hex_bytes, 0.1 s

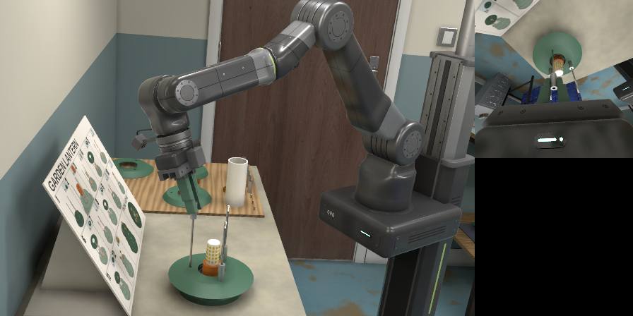R -44 477 1034, 33 93 -13, 37 -1 93, 12. Base. Camera 1478, 3 34 94, 100 -9 0

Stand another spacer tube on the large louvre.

8578018ED800800800EFB800800800
